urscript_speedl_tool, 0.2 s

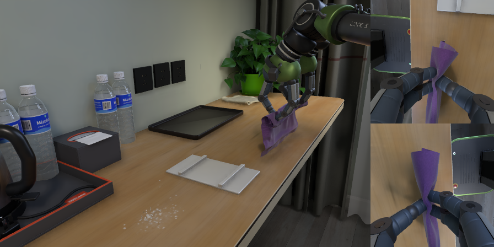R 327 207 833, 0 100 0, 80 0 -61, 0, tips 0 -14 144, 12 1 145, -12 1 146. L 234 206 708, 0 100 0, -80 0 61, 0, tips 0 13 144, 12 -2 145, -12 -2 145. Base. Camera 1077, -1 30 95, 100 4 0

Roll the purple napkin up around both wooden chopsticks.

speedl(in_tool([-0.001, 0.012, -0.014, 0.00, 0.00, 0.00]), a=5) # right
rq_move(254) # right
set_thumb([0.000, 0.000, 0.000]) # right
set_index([0.000, 0.000, 0.000]) # right
set_middle([0.000, 0.000, 0.000]) # right
speedl(in_tool([-0.001, -0.012, -0.014, 0.00, 0.00, 0.00]), a=5) # left
rq_move(255) # left
set_thumb([0.000, 0.000, 0.000]) # left
set_index([0.000, 0.000, 0.000]) # left
set_middle([0.000, 0.000, 0.000]) # left
set_base([0.000, 0.000, 0.00])
